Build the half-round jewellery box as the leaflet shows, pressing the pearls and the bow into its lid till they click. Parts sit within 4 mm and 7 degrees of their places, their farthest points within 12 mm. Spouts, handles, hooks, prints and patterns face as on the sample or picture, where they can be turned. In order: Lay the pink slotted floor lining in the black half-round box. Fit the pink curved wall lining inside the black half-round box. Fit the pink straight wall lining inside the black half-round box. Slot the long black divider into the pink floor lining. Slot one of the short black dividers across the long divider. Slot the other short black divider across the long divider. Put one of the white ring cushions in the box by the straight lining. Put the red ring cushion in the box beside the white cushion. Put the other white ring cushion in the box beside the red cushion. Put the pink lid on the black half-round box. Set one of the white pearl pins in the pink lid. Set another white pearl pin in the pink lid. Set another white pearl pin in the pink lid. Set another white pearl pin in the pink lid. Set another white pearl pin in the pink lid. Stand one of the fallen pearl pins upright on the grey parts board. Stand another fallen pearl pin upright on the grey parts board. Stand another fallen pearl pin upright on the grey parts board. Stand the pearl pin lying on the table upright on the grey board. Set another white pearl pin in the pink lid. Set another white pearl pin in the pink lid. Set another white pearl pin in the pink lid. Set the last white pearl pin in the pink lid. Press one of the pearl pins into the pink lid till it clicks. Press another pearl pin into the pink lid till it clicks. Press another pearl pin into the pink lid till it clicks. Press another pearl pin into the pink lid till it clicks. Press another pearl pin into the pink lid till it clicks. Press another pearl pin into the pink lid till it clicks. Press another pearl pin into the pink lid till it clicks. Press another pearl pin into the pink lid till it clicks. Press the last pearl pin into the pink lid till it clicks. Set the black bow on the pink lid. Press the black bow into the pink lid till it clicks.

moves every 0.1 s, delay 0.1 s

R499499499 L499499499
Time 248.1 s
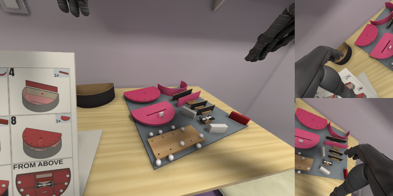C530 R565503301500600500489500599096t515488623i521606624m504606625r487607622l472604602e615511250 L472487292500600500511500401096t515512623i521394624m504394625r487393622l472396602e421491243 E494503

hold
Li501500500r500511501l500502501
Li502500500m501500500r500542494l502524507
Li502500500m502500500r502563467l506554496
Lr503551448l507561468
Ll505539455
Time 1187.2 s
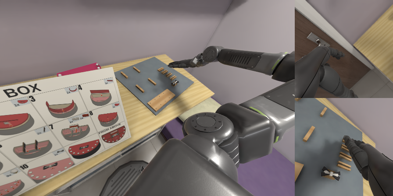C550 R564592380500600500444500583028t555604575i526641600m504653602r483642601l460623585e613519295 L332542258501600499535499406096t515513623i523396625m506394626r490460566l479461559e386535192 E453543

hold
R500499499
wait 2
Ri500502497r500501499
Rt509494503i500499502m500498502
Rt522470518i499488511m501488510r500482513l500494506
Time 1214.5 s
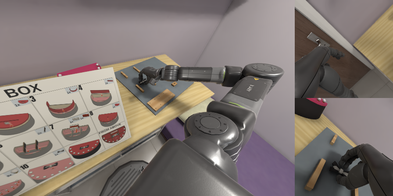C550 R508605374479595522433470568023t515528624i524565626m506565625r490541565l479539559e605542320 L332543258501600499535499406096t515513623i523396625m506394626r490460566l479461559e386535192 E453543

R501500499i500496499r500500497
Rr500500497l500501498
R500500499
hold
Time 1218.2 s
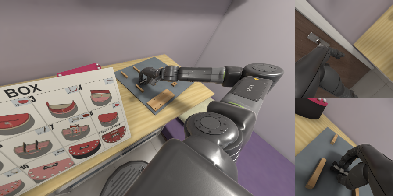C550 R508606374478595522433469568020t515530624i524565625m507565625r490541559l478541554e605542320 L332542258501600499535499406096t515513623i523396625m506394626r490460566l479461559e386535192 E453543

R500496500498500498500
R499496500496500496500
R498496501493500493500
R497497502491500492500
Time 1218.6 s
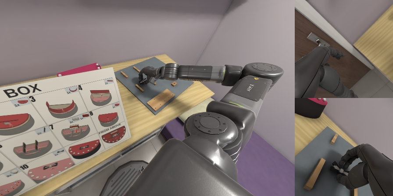C550 R508605374481596519432473569020t515530624i524565625m507565625r490541559l478541554e604542321 L332542258501600499535499406096t515513623i523396625m506394626r490460566l479461559e386535192 E453543

R497497502490500491500
R497497502489500490500
R497496502489500489500
R497496503489500489500
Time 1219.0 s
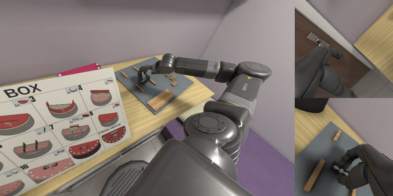C550 R507604374494600506430492571020t515530624i524565625m507565625r490541559l478541554e600545325 L332542258501600499535499406096t515513623i523396625m506394626r490460566l479461559e386535192 E453543

R497497503489500490500t502505499
R497498502490500491500
R497498502492501492500
R498498501493501493500
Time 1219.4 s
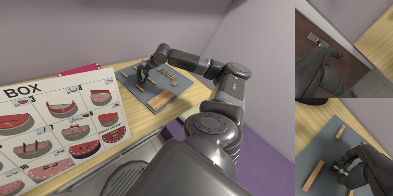C550 R506604375508599490430513571020t516530624i524565625m506565625r490541559l478541554e593551332 L332542258501600499535499406096t515513623i523396625m506394626r490460566l479461559e386535192 E453543

R499498501495500494500
R499498500496500496500
hold
hold
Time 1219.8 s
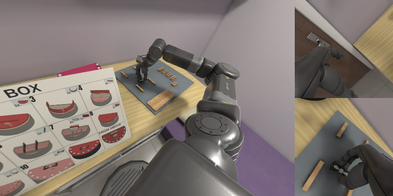C550 R506603375516597482432524570020t516529624i524565625m506564625r490541559l478541554e587555336 L332542258501600499535499406096t515513623i523396625m506394626r490460566l479461559e386535192 E453543

hold
Rt500505499
hold
hold
hold
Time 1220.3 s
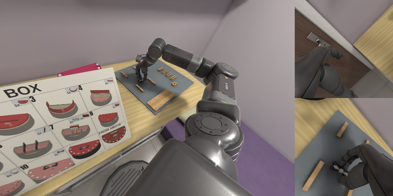C550 R506603375517597481433525570020t516529624i524565625m506564625r490541559l478541554e587555336 L332542258501600499535499406096t515513623i523396625m506394626r490460566l479461559e386535192 E453543

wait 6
R500495499
R500492499
R500487499
R499484499
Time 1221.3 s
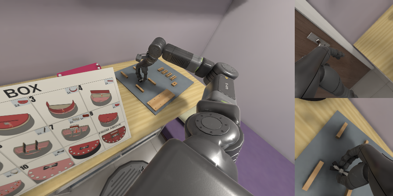C550 R506602375517597482433525570020t515529624i524565625m506564625r490541559l478541554e587555336 L332542258501600499535499406096t515513623i523396625m506394626r490460566l479461559e386535192 E453543

R494481498t499505499
R488481497
R482482496
R479485496
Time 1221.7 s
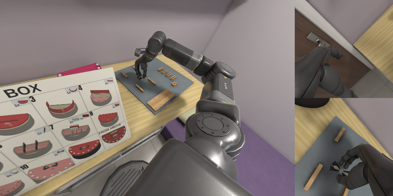C550 R503595375516597482433525570020t515529624i524564625m506564625r490541559l478541554e584555338 L332542258501600499535499406096t515513623i523396625m506394626r490460566l479461559e386535192 E453543

R478487496500499500500
R478488495e479502510
R477487495
R477487495
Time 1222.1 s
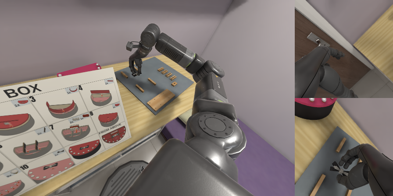C550 R494590373517597481432525569020t514529624i524564625m506565625r490541559l478541554e574557343 L332542258501600499535499406096t515513623i523396625m506394626r490460566l479461559e386535192 E453543

R477488495
R477489495
R477490495
R477490495t501506499
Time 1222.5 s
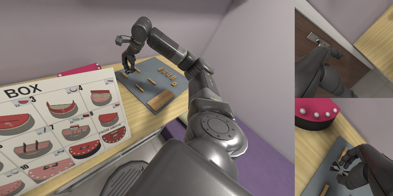C550 R485586372517597481432525569020t514529624i524564625m506565625r490541559l478541554e566558345 L332543258501600499535499406096t515513623i523396625m506394626r490460566l479461559e386535192 E453543

R477491495
R476492495
R476493495
R476493495
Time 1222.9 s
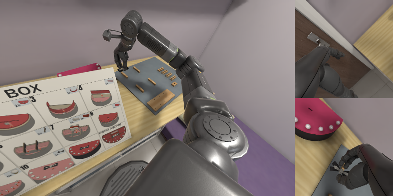C550 R474582370517597481432525569020t515529625i524564625m506565625r490541559l478541554e553558348 L332542258501600499535499406096t515513623i523396625m506394626r490460566l479461559e386535192 E453543

R475494495
R475495495
R475496494
R476496495
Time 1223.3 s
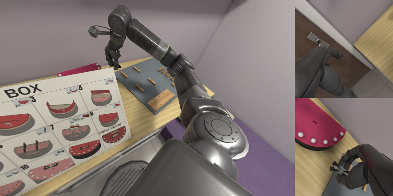C550 R465580368517597481432525569020t515530625i524564625m506565625r490541559l478541554e546558349 L332542258501600499535499406096t515513623i523396625m506394626r490460566l479461559e386535192 E453543

R476498495
R475498495
R475499495
R475499495e476495498
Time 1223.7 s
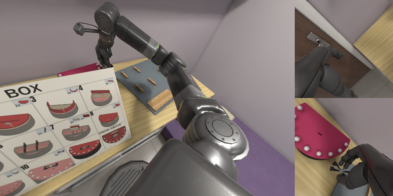C550 R455580366517597481432525569020t515530625i524564625m506565625r490541559l478541554e536557349 L332542258501600499535499406096t515513623i523396625m506394626r490460566l479461559e386535192 E453543

R476500495500499500500
R476499495
R476500495
R476500495
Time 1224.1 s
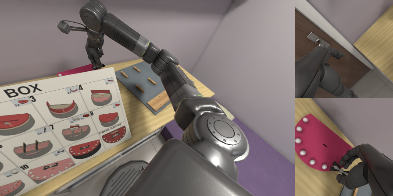C550 R444580364518597481431526568020t515530625i524564625m506565625r490541559l478541554e526555347 L332542257501600499535499406096t515513623i523396625m506394626r490460566l479461559e387535192 E453543

R475500495
R475500495
R476500495
R477501495
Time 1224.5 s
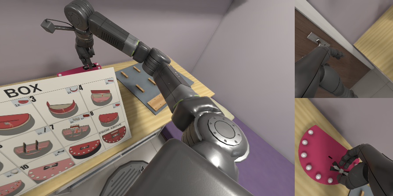C550 R434580362517597481431525568020t515530625i524564625m506565625r490541559l478541554e516554345 L332542257501600499535499406096t515513623i523396625m506394626r490460566l479461559e387535192 E453543

R481503496
R485506497
R492508498
R498509499
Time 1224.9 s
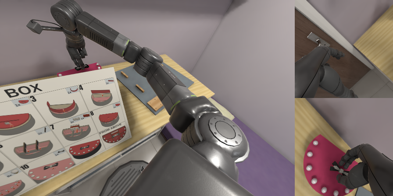C550 R425582361517597481431525568020t515530625i524564625m506565625r490541559l478541554e508554342 L332542257501600499535499406096t515513623i523396625m506394626r490460566l479461559e387535192 E453543

R501508500
R502506500
R501504500
Ri500497500m500497500
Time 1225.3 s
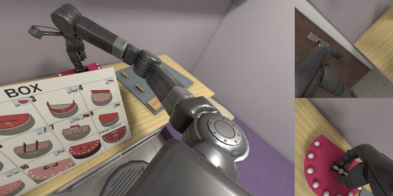C550 R425585361517597482431525568018t515531624i524564625m506564625r490541559l478541554e508556341 L332542257501600499535499406096t515513623i523396625m506394626r490460566l479461559e387535192 E453543

Rt500502499i500498500m500498500
Rt500499501i500500501m500500501r500499507l501498506
Rt500501501i500497501m500496501
Ri500496500
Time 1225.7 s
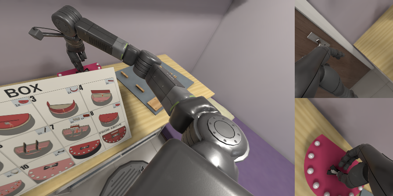C550 R424586361517597482431525568011t515535623i523561625m506561625r490541560l478540555e508556341 L332542257501600499535499406096t515513623i523396625m506394626r490460566l479461559e387535192 E453543

Rt500504500i500494500m500495500
Rt500499500i500494500m500494500
Ri500495500m500494500
Rt500501499i500498499m500499499
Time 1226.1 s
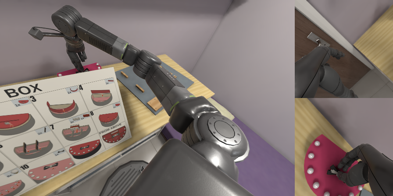C550 R424586361517597482431525568005t515536624i524556626m506557626r490540566l479539560e508556341 L332542257501600499535499406096t515513623i523396625m506394626r490460566l479461559e387535192 E453543

Rt500508498i500499499m500499498r500500499l500500499
Ri500499499m500501499r500500497l500500497
Rm500499499l501500497
Rt501504499i499498499m499497498r500500497
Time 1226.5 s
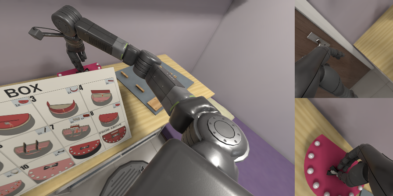C550 R424586361517597482431525568002t515538624i524554625m507556626r490540565l478539558e508556341 L332542257501600499535499406096t515513623i523396625m506394626r490460566l479461559e387535192 E453543

Rm499497498r500500497l501501498
Rm500498499l500501498
Rr500501498
Rr500501498l500501498
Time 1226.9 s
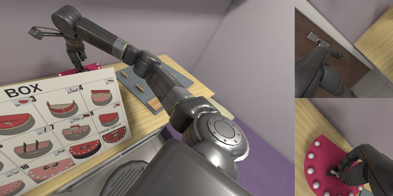C550 R424586361517597482431525568000t515540623i523553625m506554624r490540561l479540555e508556341 L332542257501600499535499406096t515513623i523396625m506394626r490460566l479461559e387535192 E453543

hold
Rr500501499
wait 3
Rm500499501
hold
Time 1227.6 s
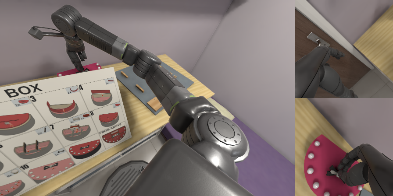C550 R424586361517597482431525568000t515540623i523553625m507554624r490542559l479541553e508556341 L332542257501600499535499406096t515513623i523396625m506394626r490460566l479461559e387535192 E453543

hold
hold
Rm500499499
hold
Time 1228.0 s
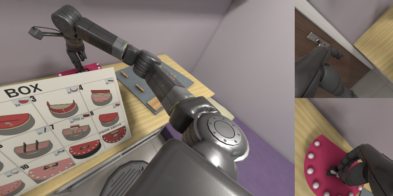C550 R424586361517597482431525568000t515540623i523553625m507554625r490542559l479541553e508556341 L332542257501600499535499406096t515513623i523396625m506394626r490460566l479461559e387535192 E453543

hold
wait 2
Rt500503500
hold
hold
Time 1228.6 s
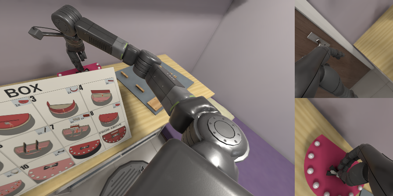C550 R424586361517597482431525568000t515540624i523553624m507554625r490542559l479541553e508556341 L332542257501600499535499406096t515513623i523396625m506394626r490460566l479461559e387535192 E453543

Rt500502499
hold
hold
hold
